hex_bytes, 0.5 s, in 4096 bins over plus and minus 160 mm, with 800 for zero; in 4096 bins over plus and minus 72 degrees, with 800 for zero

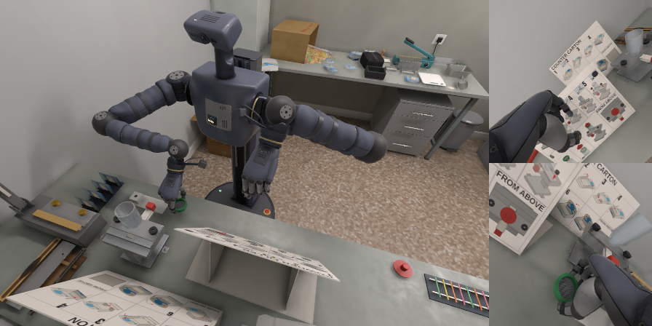R -253 741 499, 0 100 0, -31 0 -95, 35, tips 15 11 125, 14 78 125, 6 44 68, -10 40 60, -21 40 55. L 25 497 386, 0 100 0, 47 0 88, 18, tips 16 -24 124, 15 -70 125, 6 -44 74, -10 -40 66, -21 -39 60. Base. Camera 811, 0 72 70, 100 0 0

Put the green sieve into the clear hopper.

7B781220F800800800CB78008008008008008008018017D47FB8137DB7F98167D5800800800800800800CED800800800800800800800800800800800800800800800800800800
